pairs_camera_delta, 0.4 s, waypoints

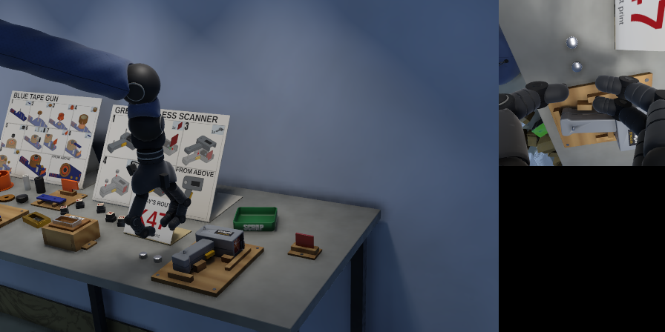R -211 153 1410, 6 93 35, 68 -30 67, 31, tips 0 -28 158, 15 26 160, -15 26 160. Camera 1520, -5 -94 -34

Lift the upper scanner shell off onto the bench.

position x=+43 y=-29 z=-11 rotation rx=+2.8 ry=+40.2 rz=+15.0 grip=+1 thumb thumb_x=+0 thumb_y=+1 thumb_z=+0 index index_x=+0 index_y=+0 index_z=+0 middle middle_x=+0 middle_y=+0 middle_z=+0
